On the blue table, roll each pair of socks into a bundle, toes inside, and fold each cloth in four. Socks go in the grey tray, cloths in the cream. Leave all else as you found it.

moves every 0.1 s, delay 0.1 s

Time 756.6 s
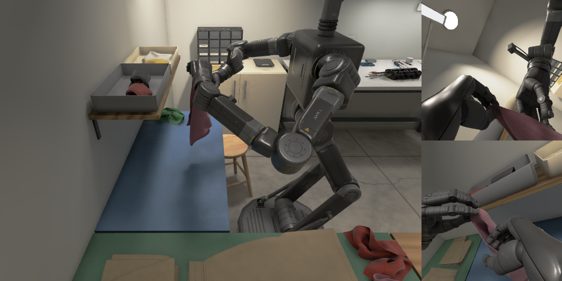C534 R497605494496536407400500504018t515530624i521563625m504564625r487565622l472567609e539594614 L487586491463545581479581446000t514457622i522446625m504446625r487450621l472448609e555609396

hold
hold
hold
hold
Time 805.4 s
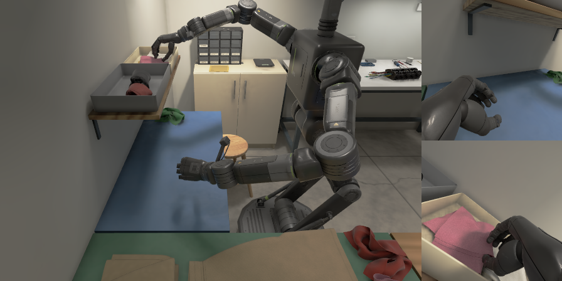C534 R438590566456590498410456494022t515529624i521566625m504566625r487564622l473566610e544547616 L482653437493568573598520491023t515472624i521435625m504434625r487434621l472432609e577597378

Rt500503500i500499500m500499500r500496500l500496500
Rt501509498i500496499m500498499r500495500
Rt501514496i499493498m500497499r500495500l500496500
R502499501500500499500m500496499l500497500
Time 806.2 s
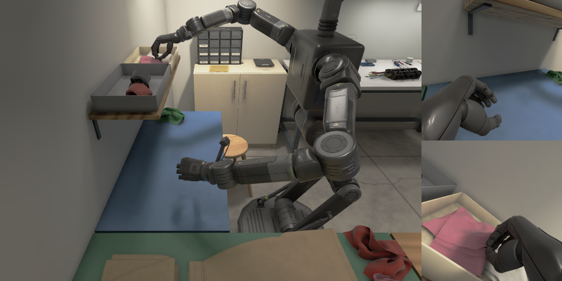C534 R437590566458591498410458494002t516543620i520558624m504561624r487560622l473562610e543547615 L482654437493568573598520491023t515472624i521435625m504434625r487434621l472432609e577597378

R502499501t500503500m500498500l500498500
R503499501i500497500m500498500r500498500
R503499501500500499500t500503499i500496499m500498500r500498500l500498500
Rt500504499m500498500r500498500l500498500
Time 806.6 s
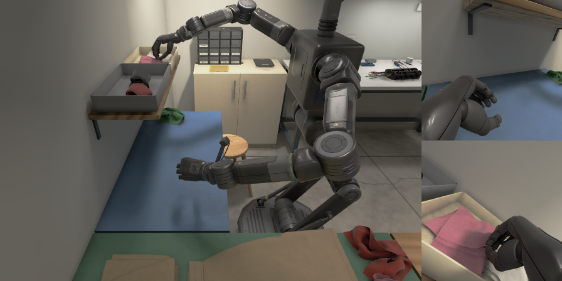C534 R438591566459591498409459494000t516543621i520558624m504559624r488558622l473560610e543546615 L482654437493568573598520491023t515472624i521435625m504434625r487434621l472432609e577597378

Ri500495499m500498500r500498500
hold
R500493500500500499500t500505499m500498500l500498500
R499487499500500498500t500506498i500494498r500498500
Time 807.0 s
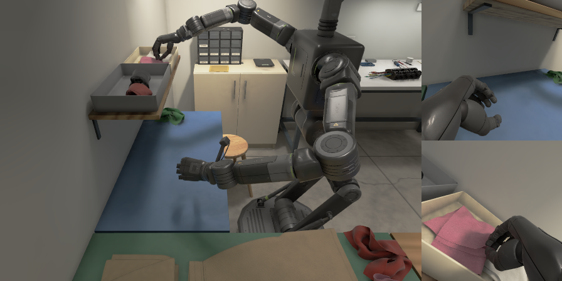C534 R438591566460592498409460494000t516543622i521558625m504557624r488555622l472558610e543546615 L482654437493568573598520491023t515472624i521435625m504434625r487434621l472432609e577597378

R499483498500500497500m500498499
R499484498500500497500t501507498l500498500
R498484499500500497500r500499500
R499485499500500497500
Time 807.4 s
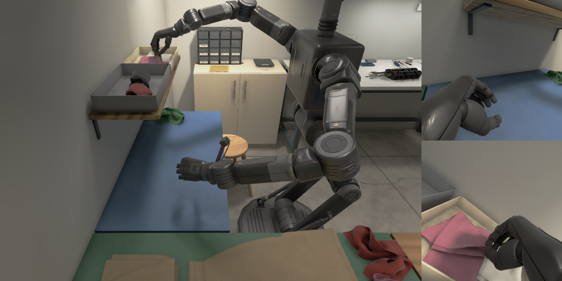C534 R437584565464593498407464494000t516544622i521558625m504556624r488554622l472556610e543543613 L482654437493568573598520491023t515472624i521435625m504434625r487434621l472432609e577597378

R500490500i499493498m500498500
Rr500499500
hold
R501499501t501507497i500492497m500498499l500499500
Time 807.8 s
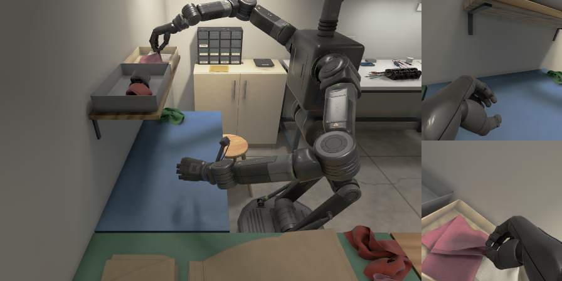C534 R437581564466594498406466494000t516544622i521558625m504555624r488553622l472555610e542542611 L482654437493568573598520491023t515472624i521435625m504434625r487434621l472432609e577597378

Rr500499500
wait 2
R495489498e497494492
R488480495500500501500
R485475494500500502500
R486477494
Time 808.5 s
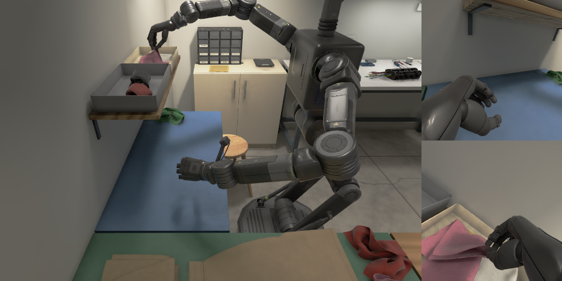C534 R434577563465594498406465494000t516544622i521558625m504555624r488552622l472554610e541540608 L482653437493568573598520491023t515472624i521435625m504434625r487434621l472432609e577597379

R486476495500500502500
R487475496
R494473495500500502500
R501470494500500502500e500489488
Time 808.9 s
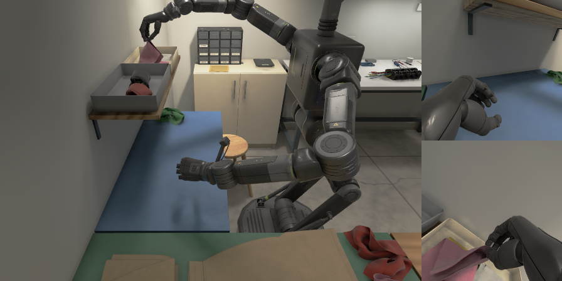C534 R427567560464593498407464494000t516544622i521558625m504555624r488552622l472554610e537539601 L482654437493568573598520491023t515472624i521435625m504434625r487434621l472432609e577597379

R504467494500500502500e502487489
R505468493500500502500e502489490
R504468493499500502500e501490490
R504469494500500502500
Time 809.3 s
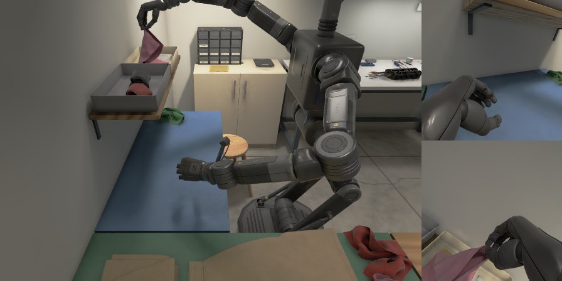C534 R427554557461592498408461494000t516544622i521558625m504555624r488552622l472554610e537534596 L482653437493568573598520491023t515472624i521435625m504434625r487434621l472432609e577597378

R508469495500500502500
R513470496500500502500
R516470497
R516470497500500501500
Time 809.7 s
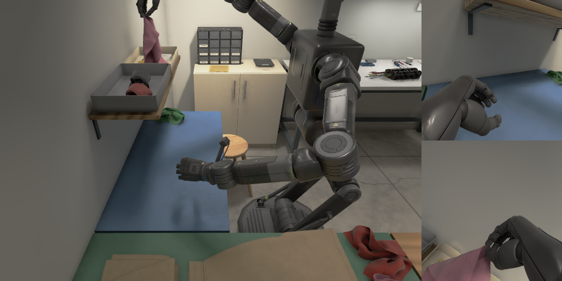C534 R430541554459591498409459494000t516544622i521558625m504555624r488552622l472554610e539529593 L482654437493568573598520491023t515472624i521435625m504434625r487434621l472432609e577597379

R516470497500500501500e509486495
R516471496499500501500
R521478496
R527484495500500500500
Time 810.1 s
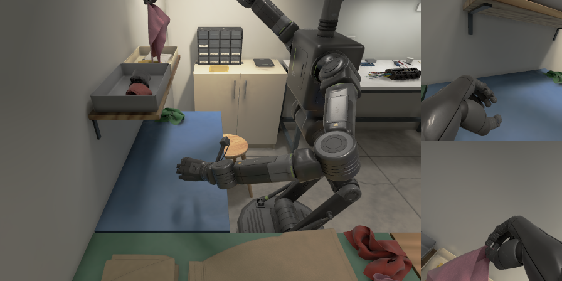C534 R436530552457590498410457494000t516544622i521558625m504555624r488552622l472554610e543524592 L482654437493568573598520491023t515472624i521435625m504434625r487434621l472432609e577597378

R530487496500500499500
R531487496500500498500
R531488496e516488507
R531490494500500498500
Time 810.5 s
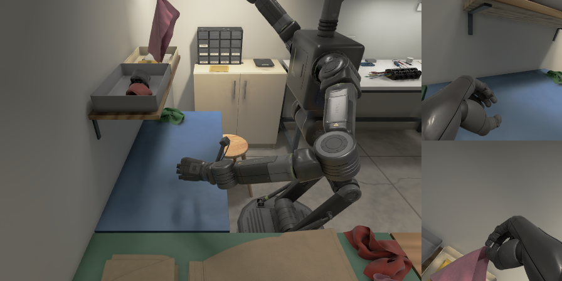C534 R448523549458591497409458494000t516544622i521558625m504555624r488552622l472554610e549520596 L482654437493568573598520491023t515472624i521435625m504434625r487434621l472432609e577597378

R533500491499500497500
R534510488498499497500
R535515487498499497500
R536516487498499497500e515496511
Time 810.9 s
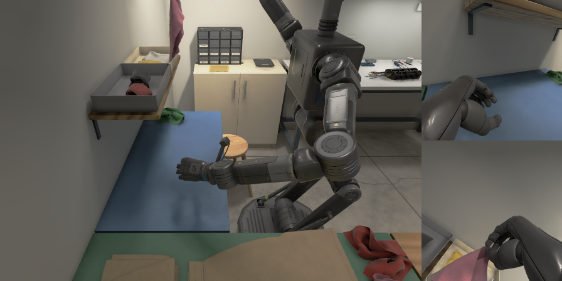C534 R462523545461592496408461495000t516544622i521558625m504555624r488552622l472554610e556517601 L482654437493568573598520491023t515472624i521435625m504434625r487434621l472432609e577597379

R537516487498499496500e515495510
R535518486498499496500e511497508
R525526486498499496500e504501506
R513535485497499495500e497505503
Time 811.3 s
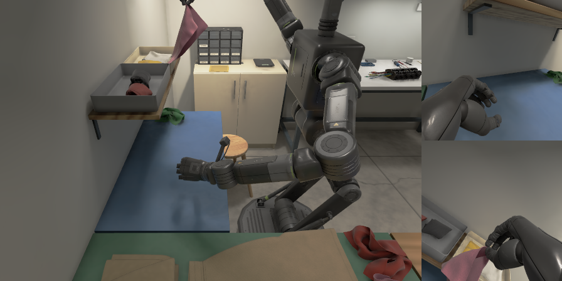C534 R477531538465594493407465494000t516544622i521558625m504555624r488552622l472554610e562515606 L482653437493568573597520491023t515472624i521435625m504434625r487434621l472432609e577597379

R507540485497499495500e492506501
R506540485497499495500e491506500
R508539485497499495500e491506499
R509539485497499495500e490507498
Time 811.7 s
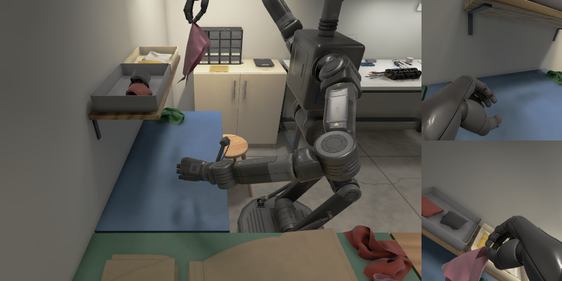C534 R482547531472595489404471495000t516544622i521558625m504555624r488552622l472554610e560517607 L482653437493568573598520491023t515472624i521435625m504434625r487434621l472432609e577597379

R509539485497499495500e489507497
R508539486497499496500e488507496
R505538489496499496500e488508497
R502536492496499496500
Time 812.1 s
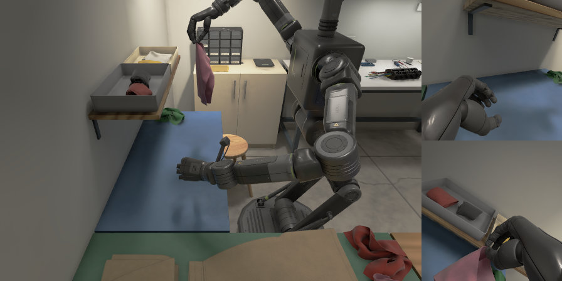C534 R486565524479596485403478494000t516544622i521558625m504555624r488552622l472554610e555520605 L482654437493568573598520491023t515472624i521435625m504434625r487434621l472432609e577597379

R501536493496499496500
R501535493496499497500
R501535493496500497500e486512496
R501536492496500497500e486512495
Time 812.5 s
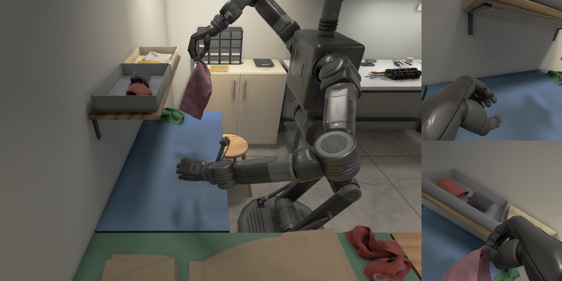C534 R486581520484596479402483494000t516544622i521558625m504555624r488552622l472554610e549526604 L482654437493568573598520491023t515472624i521435625m504434625r487434621l472432609e577597379

R501536492496499497500e485515495
R501536493496499497500
R501535494496499497500
R501533494496499497500
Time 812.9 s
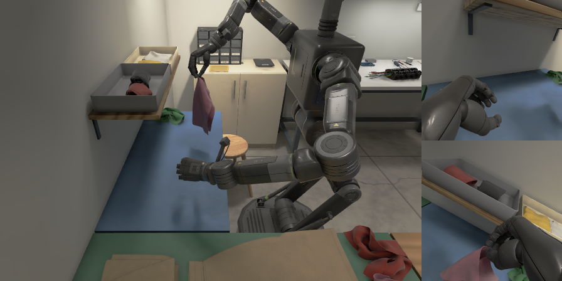C534 R486595516489596474401487494000t516544622i521557625m504555624r488552622l472554610e542532602 L482654437493568573598520491023t515472624i521435625m504434625r487434621l472432609e577597379

R501520496498500498500
hold
hold
hold
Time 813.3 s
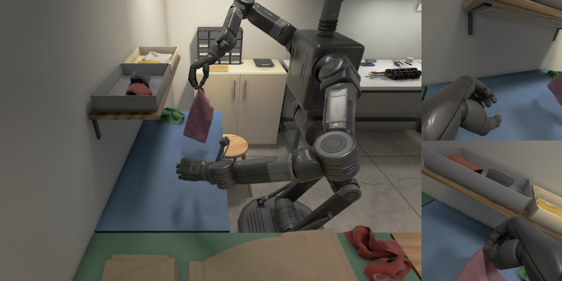C534 R486606513492595470401490494000t516544622i521557625m504555624r488552622l472554610e538538601 L482654437493568573598520491023t515472624i521435625m504434625r487434621l472432609e577597378

hold
R501499502
hold
hold
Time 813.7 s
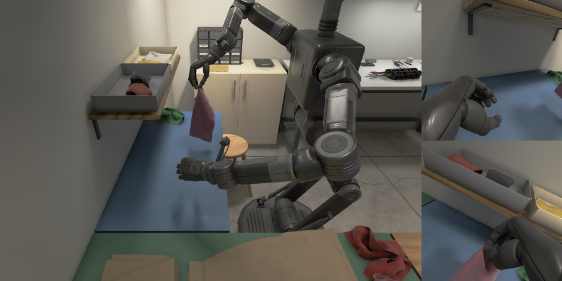C534 R486606513492595470401490494000t516544622i521557625m504555624r488552622l472554610e538538602 L482654437493568573598520491023t515472624i521435625m504434625r487434621l472432609e577597379

hold
hold
hold
hold
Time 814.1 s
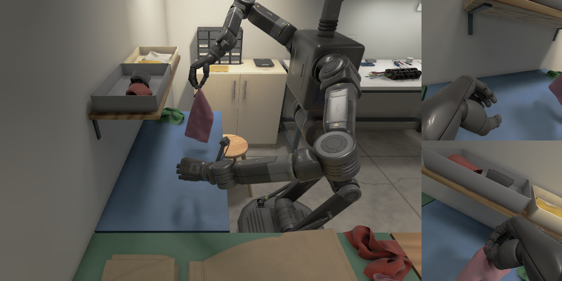C534 R486606514492595470401490494000t516544622i521557625m504555624r488552622l472554610e538538602 L482654437493568573598520491023t515472624i521435625m504434625r487434621l472432609e577597379

hold
hold
hold
hold
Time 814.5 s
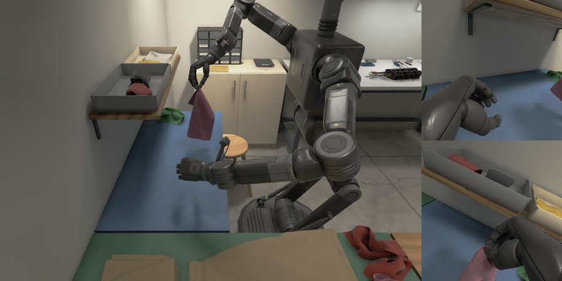C534 R486606514492595470401490494000t516544622i521557625m504555624r488552622l472554610e538538602 L482654437493568573598520491023t515472624i521435625m504434625r487434621l472432609e577597379

hold
hold
hold
hold
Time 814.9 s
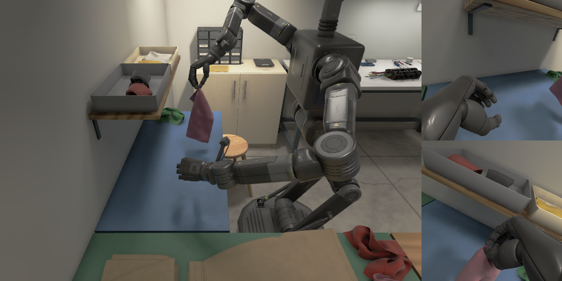C534 R486606514492595470401490494000t516544622i521557625m504555624r488552622l472554610e538538602 L482654437493568573598520491023t515472624i521435625m504434625r487434621l472432609e577597379

hold
hold
hold
hold
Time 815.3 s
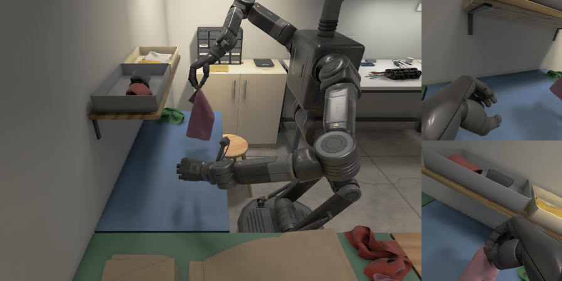C534 R486606514492595470401490494000t516544622i521557625m504555624r488552622l472554610e538538602 L482654437493568573598520491023t515472624i521435625m504434625r487434621l472432609e577597379

hold
hold
hold
hold
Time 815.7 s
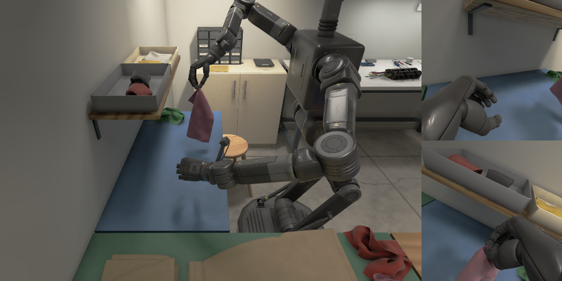C534 R486606514492595470401490494000t516544622i521557625m504555624r488552622l472554610e538538602 L482654437493568573598520491023t515472624i521435625m504434625r487434621l472432609e577597379

hold
hold
hold
hold
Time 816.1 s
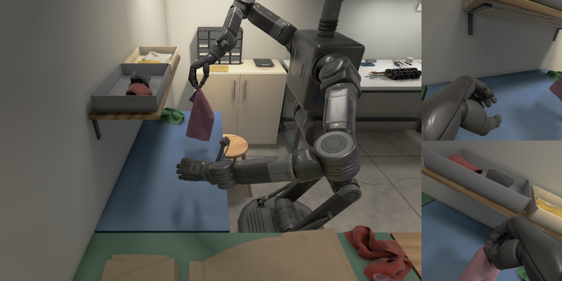C534 R486606514492595470401490494000t516544622i521557625m504555624r488552622l472554610e538538602 L482654437493568573598520491023t515472624i521435625m504434625r487434621l472432609e577597379

hold
hold
hold
hold
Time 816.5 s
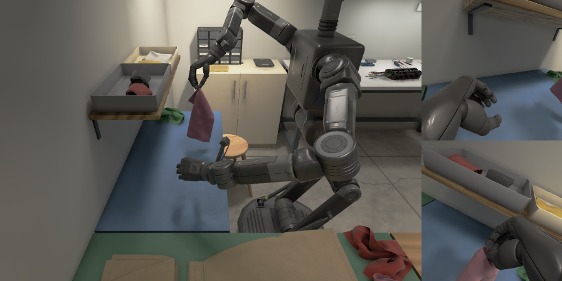C534 R486606514492595470401490494000t516544622i521557625m504555624r488552622l472554610e538538602 L482654437493568573598520491023t515472624i521435625m504434625r487434621l472432609e577597379

hold
hold
hold
hold
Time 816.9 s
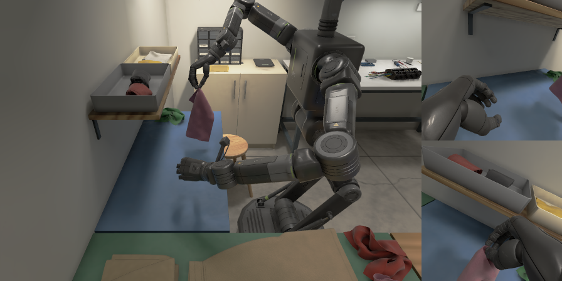C534 R486606514492595470401490494000t516544622i521557625m504555624r488552622l472554610e538538602 L482654437493568573598520491023t515472624i521435625m504434625r487434621l472432609e577597379

hold
hold
hold
hold
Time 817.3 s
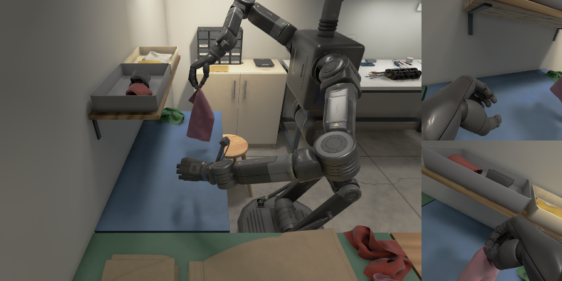C534 R486606514492595470401490494000t516544622i521557625m504555624r488552622l472554610e538538602 L482654437493568573598520491023t515472624i521435625m504434625r487434621l472432609e577597379

hold
hold
hold
hold
